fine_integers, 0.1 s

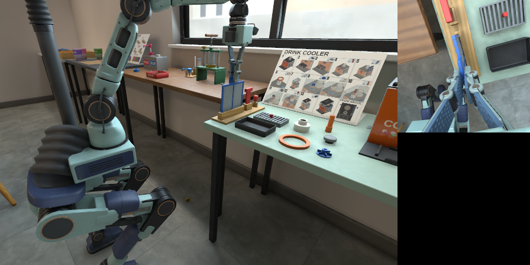R 499 -210 895, 1 0 -100, 14 -99 0, 5. Base. Camera -102 -807 1036, 53 74 -42, 81 -58 0
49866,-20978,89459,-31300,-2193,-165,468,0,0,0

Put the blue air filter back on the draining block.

49876,-20983,88755,-31306,-2194,-180,43,-1,0,0
